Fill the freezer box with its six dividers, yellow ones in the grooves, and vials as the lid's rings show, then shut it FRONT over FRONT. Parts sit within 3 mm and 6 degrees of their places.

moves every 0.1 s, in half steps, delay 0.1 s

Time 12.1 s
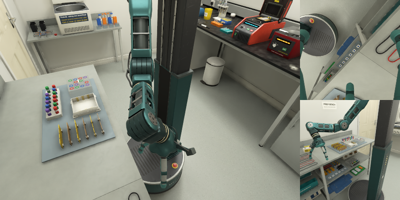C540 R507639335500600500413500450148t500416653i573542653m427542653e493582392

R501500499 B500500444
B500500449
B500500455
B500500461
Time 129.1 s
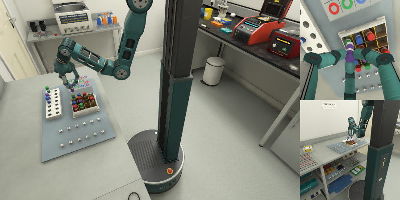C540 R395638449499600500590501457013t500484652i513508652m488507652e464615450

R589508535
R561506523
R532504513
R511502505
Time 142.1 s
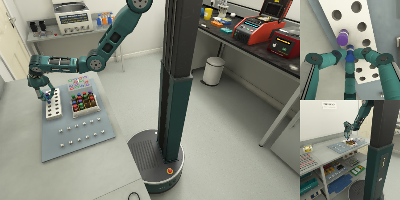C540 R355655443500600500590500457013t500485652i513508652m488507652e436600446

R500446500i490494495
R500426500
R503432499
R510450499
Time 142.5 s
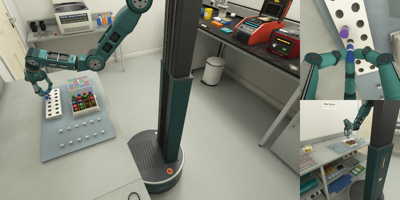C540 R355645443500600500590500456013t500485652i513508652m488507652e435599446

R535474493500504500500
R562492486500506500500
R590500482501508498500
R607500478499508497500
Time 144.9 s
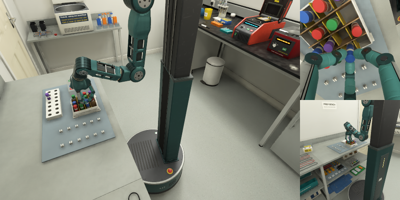C540 R415653431501600501581500442013t500485652i513508652m488507652e483619451

R500510500
hold
hold
hold
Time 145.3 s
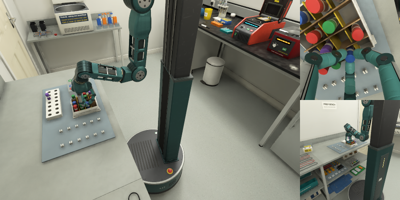C540 R415655431500600500581500442013t500485652i513508652m488507652e483619452

R500500500500498500500t500504499i495497498m505497498
R500500500500496500500t500500501i499500500m501500500
Rt500499500i501500500m499500500
R500500500t500498499i501501499m499501499
Rt500498499i502501499m498501499
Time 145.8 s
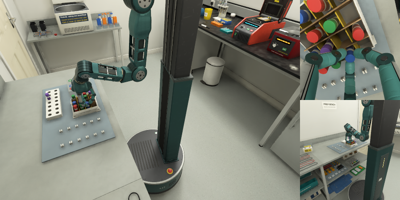C540 R415655431500600500582500443016t500484653i514508652m487508653e483619452

Rt500497500i502501500m498501500
Rt500498500i502501500m498501500
R500498500t500498500i502501500m497502500
R500486500i502501500
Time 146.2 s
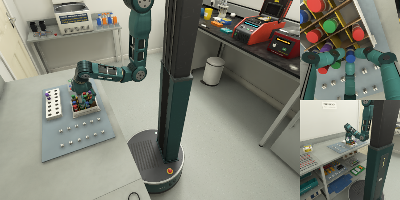C540 R415655431500600500582500443021t500481652i516509652m485509652e483619452

R500474500t500499501
R495470501t500499501i501501501
R485474505
R459484513
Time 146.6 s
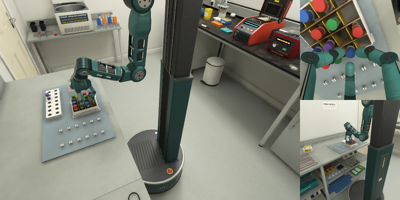C540 R414651431500600500582500443025t500479653i518510652m482510652e482619451

R431494521
R408500528
R396502533500502500500
R392500535
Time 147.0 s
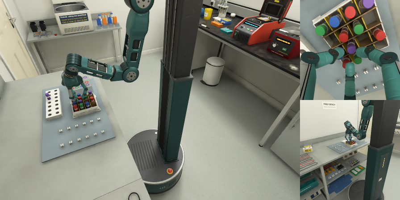C540 R401649436500600500582500443026t500479653i519511653m482510652e471617448

R390498534
R390500534
R392500535
R392500535
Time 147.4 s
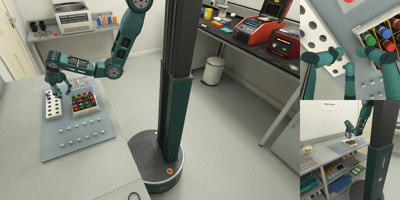C540 R374649444501600500582499442026t500479653i519511653m482510652e447608447

R396500533501502503500
R416500526
R441504516
R470518507
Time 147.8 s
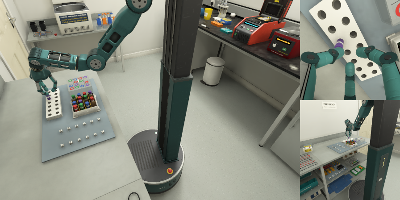C540 R354649451501600500581499442026t500479653i519511653m482510652e432597448

R490530501
R498530499
R500520500
R500510500
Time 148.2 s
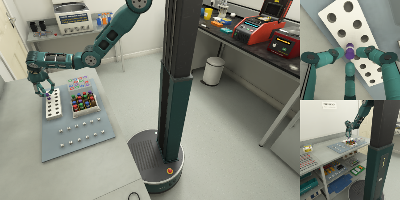C540 R351654451500600500581500442026t500479653i519511653m482510652e431596448

hold
hold
hold
R501502498t500506500i495497500m503498501
hold
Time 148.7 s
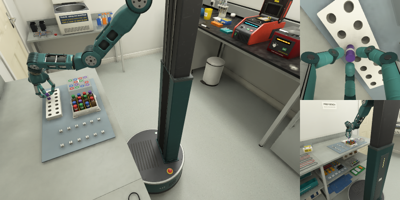C540 R351655451500600500581500442026t500479653i519511653m482510652e431596448

Rt500506500i495497500m504498501
Rt500506500i495497500m505497500
Rt500501500i499499500m506497500
Rt500503498i496498497m504498497
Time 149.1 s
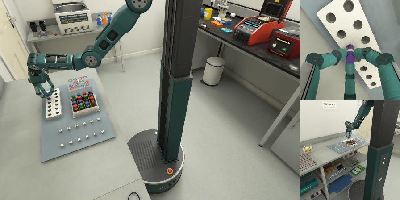C540 R351656451500600500581500442015t500486654i514508654m486508654e431596448

Rt500506496i491495495m508495495
R500498500t500507496
R500488500
R500472500m508495496
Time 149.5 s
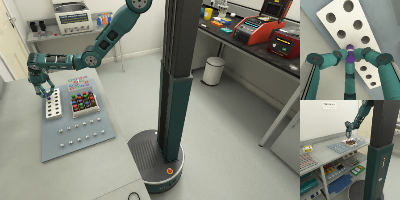C540 R351655451500600500581500442013t500486652i513508653m486508653e431596448

R502446501
R502428501
R503432499
R507448497t500507497i491494495m509495495
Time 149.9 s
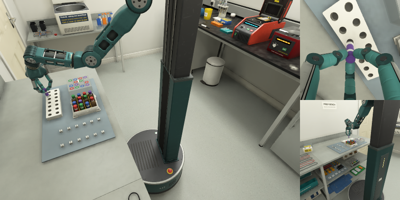C540 R351645451500600500581501442013t500486652i513508653m486508653e431596448

R530472493499498497500i490494495m510494495
R558492486501496498500
R587502480500494500500i490494494m510494494
R606500476500492500500t500508496i489493494m511494494
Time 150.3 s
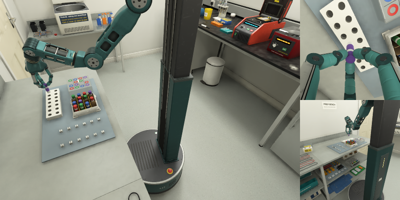C540 R360638449500600500582500443013t500486652i513508652m487508653e439603448

R613500473500492500500
R613500473499492497500m511494494
R613502473499492497500i489493494
R612502474501492498500
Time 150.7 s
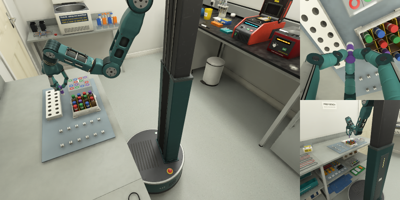C540 R382638444499600500585501448013t500486652i513507652m487508652e454611447

R613502473499492497500
R613504473499492497500
R607506474499492497500
R595508478501494498500
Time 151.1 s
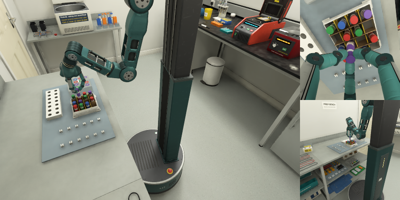C540 R409638438500600500589500454013t500486652i513507652m487508652e478618450

R563508485500496500500
R534504490
R512502496499498497500
hold
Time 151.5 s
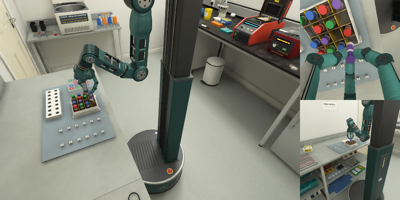C540 R421639435499600500590501456013t500486652i513507652m487508652e485619453

hold
R500500500
hold
hold
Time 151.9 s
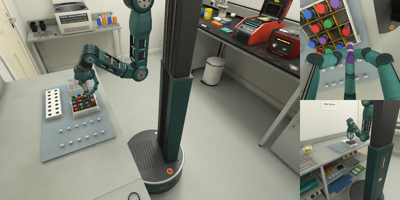C540 R422639435500600500590500457013t500486652i513507652m487508652e485619453

R501500498
hold
hold
hold
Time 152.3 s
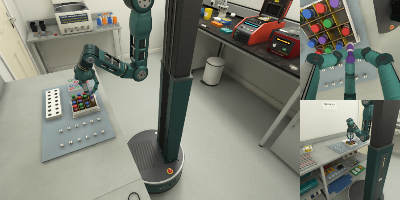C540 R422639434500600500590500457013t500486652i513507652m487508652e485619453

R500516500498500499500
R499532502497500498500
R499544502
R500550500
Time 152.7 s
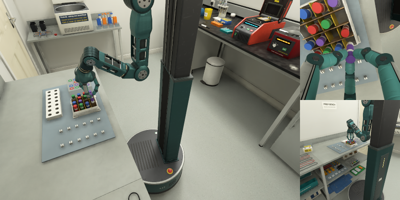C540 R422645435501600499590498457013t500486652i513507652m487508652e488619454

R500550500
R500544500
R500530500
R500518500
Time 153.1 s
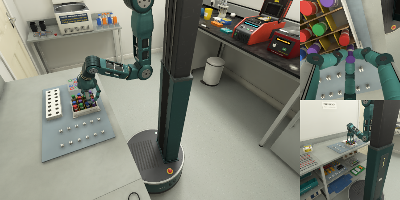C540 R422655434501600499590498457013t500486652i513507652m487508652e492619456

R500508500
hold
hold
R500500500500498500500t500504498i494496497m506497497
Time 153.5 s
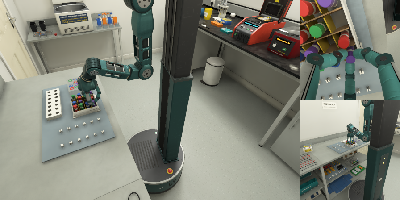C540 R422656434501600499590498457013t500486652i513507652m487508652e492619456

R500500500500496500500t500501500i499500500m501500500
Rt500499500i501500500m499500500
Rt500498500i501501500m499501500
Rt500498500i502501500m498501500
Rt500497500i502501500m498501500
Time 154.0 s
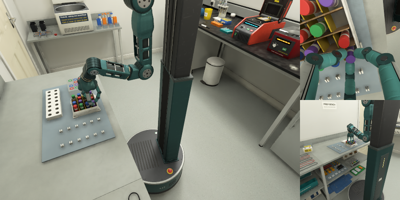C540 R422655434501600499591498458016t500485652i514508653m485509653e492619457

Rt500495500i504502500m496502500
R500498500m497501500
R500486500
R500474500
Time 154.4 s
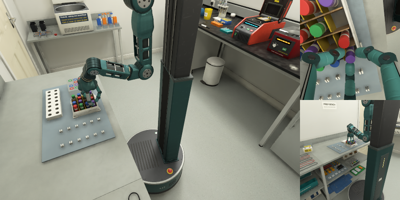C540 R422655435501600499591498458025t500479652i518510653m482511653e492619456

R496468502
R492470509
R480482530500504500500
R462494552500506500500
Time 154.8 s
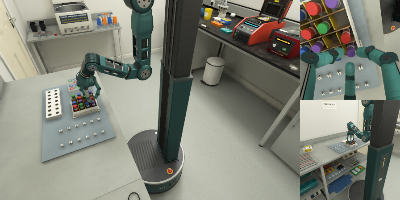C540 R421649435501600499591499458026t500479652i519511653m482511653e490619455

R446500573500508500500
R436500585502510501500
R433500591502512501500
R433500591502510501500
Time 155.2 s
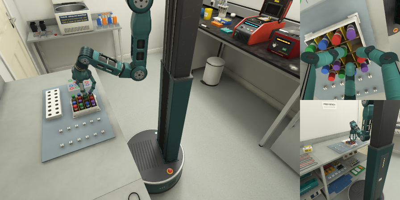C540 R410649450501600499588498453026t500479652i519511653m481511653e484619454

R433502591502510501500
R434502589503510502500
R437506584503510502500
R443508575502510501500
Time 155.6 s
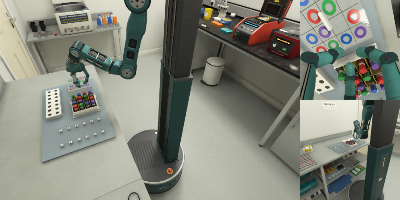C540 R396649470501600499584499446026t500479652i519511653m481511653e470617456

R462506552
R479502527501504503500
hold
R499498502502500501500
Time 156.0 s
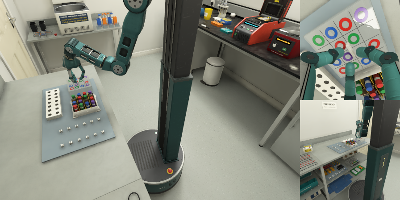C540 R386650482500600499581500441026t500479652i519511653m481511653e462615460

R501500498
hold
hold
hold
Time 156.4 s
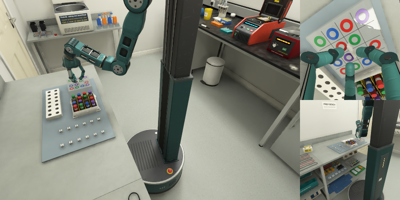C540 R386650482500600500581500442026t500479652i519511653m481511653e462615460

E492494
E472479
E449462
E439455
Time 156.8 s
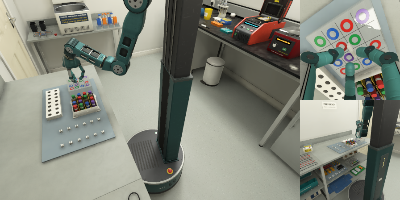C540 R386650482500600500581500442026t500479652i519511653m481511653e462615460

E451464
hold
hold
hold
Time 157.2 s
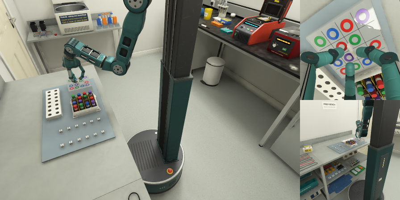C540 R386650482500600500581500442026t500479652i519511653m481511653e462615460

hold
hold
hold
R500512500
R502524501
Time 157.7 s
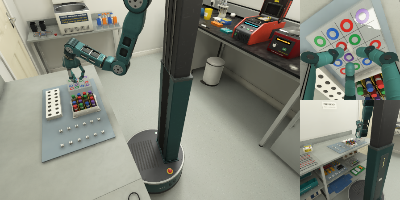C540 R386650482500600500581500442026t500479652i519511653m481511653e462615460

R502522501
R500514500
hold
hold
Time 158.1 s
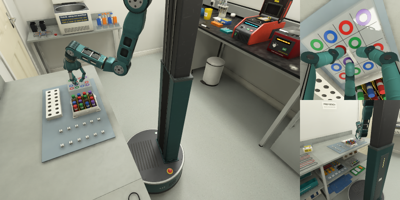C540 R387654482500600500581500442026t500479652i519511653m481511653e463615460

hold
Rt500505500i495497500m505497500
hold
Rt500505500i495497500m505497500
Rt500505500i495497500m505497500
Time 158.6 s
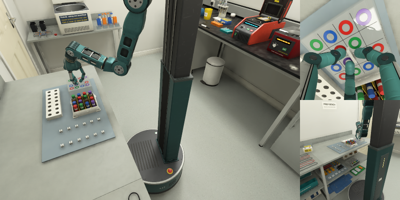C540 R387655482500600500581500442017t500483652i515509653m485508653e463615460

Rt500505500i495497500m505497500
Rt500505500i495497500m505497500
Rt500500499i499500499m506497499
Rt500499500m507496499
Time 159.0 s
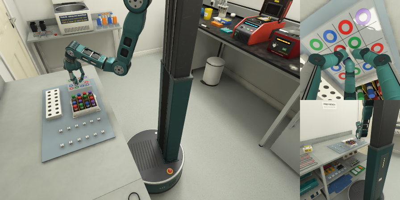C540 R387654482500600500581500442009t500488653i512507654m490506654e463615460

Rt500502499i496498498m503498498
Rt500509497i487493494m510494494
Rt500514493i480488488m516491488
Rt500516492i476486485m520488485
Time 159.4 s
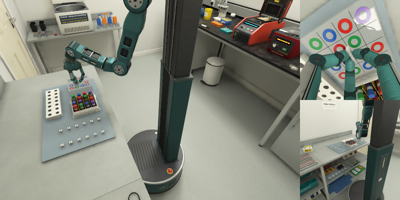C540 R387655482500600500581500442004t500491651i512507653m493504652e463615460

R500494500t500514492
R500480500i477487485
R500458500
R500432500
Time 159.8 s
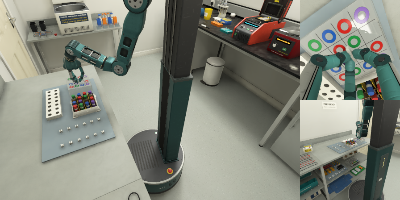C540 R387652482500600500581500442002t500493651i512507653m494504651e463615460

R500424500
R499434498
R506458487
R516482467
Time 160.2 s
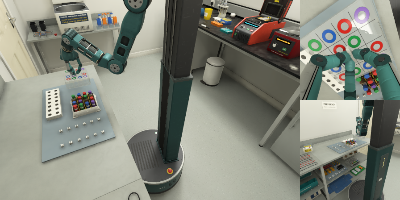C540 R387637482500600500581500442002t500493651i512507653m494504651e458613461

R528496437501500498500
R538498411
R544500396501500498500
R547502393
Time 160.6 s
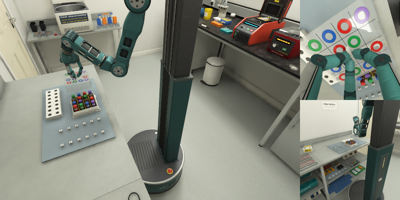C540 R395636463501600501581500442002t500493651i512507653m494504651e463615454

R546502397501500496500
R545504403
R535504423499502498500
R521504454
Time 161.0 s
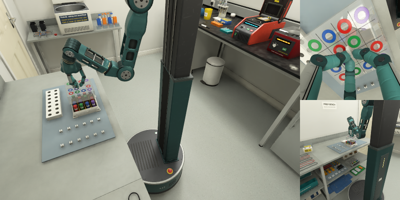C540 R403637444502600502581500442002t500493651i512507653m494504651e468616449

R510502478
R502500492
hold
hold
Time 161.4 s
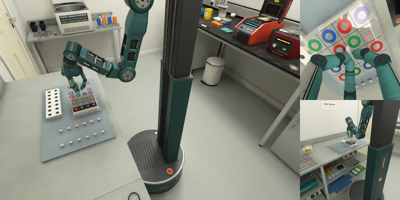C540 R405637440502600501581499441002t500493651i512507653m494504651e469617448

hold
R501502496502502494500
R500510494504502493500
R499526496504502495500
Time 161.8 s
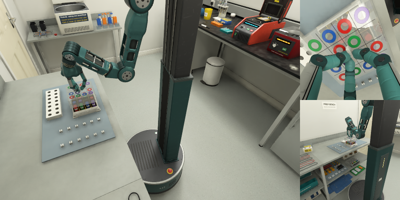C540 R406638439505600502580497440002t500493651i512507653m494504651e469616447

R499540498
R500536500
R502522501
R500514500
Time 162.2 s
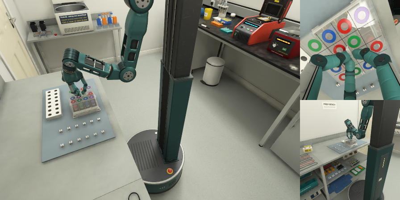C540 R405645439507600503580496440002t500493651i512507653m494504651e470617448

R500512500
R500512500
R500510500
R500512500
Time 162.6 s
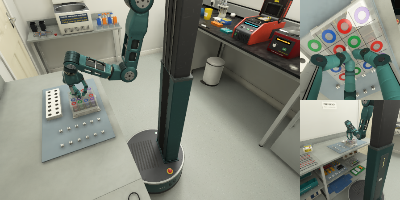C540 R405648439506600503580497440002t500493651i512507653m494504651e472617448

R500514500
R500514500
R500514500
R500512500
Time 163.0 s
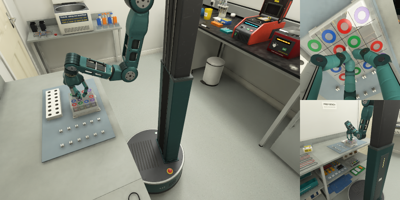C540 R405650439506600503580497440002t500493651i512507653m494504651e472617448

R500510500
hold
hold
R500504500
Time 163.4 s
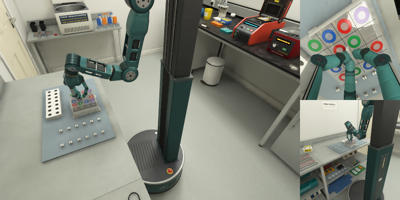C540 R405650439506600503580497440002t500493651i512507653m494503651e472617449

R502500501
hold
R500498500
hold
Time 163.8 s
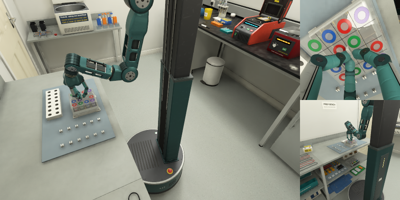C540 R405650439507600503580496440002t500493651i512507653m494504651e473617449

hold
Rt500509494i480488487m515491489
Rt500497498i493496494m502499496
Rt500484501i507504498m487507500
Rt500481502i513507499m482510501
Rt500482503i514508501m481511503
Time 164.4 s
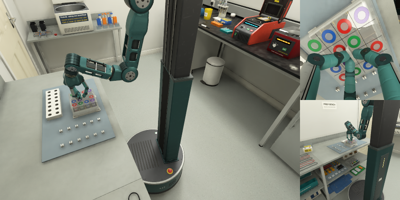C540 R405650439507600503580497440015t500483651i514508651m489507650e473617449

Rt500492501i509505501m489506502
Ri503502501m496502501
hold
R500496500
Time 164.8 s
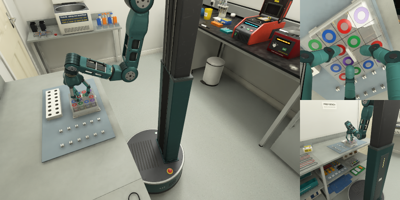C540 R405650439506600503580497440041t500471652i525515652m476514652e472617449

R500488500
R500470500
R500448500
R500444500
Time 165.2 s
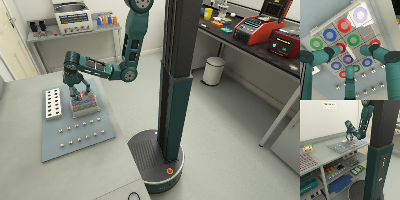C540 R405645439506600503580497440041t500471652i525514653m475514653e470617448

R500460500
R500480500
R500492500
hold
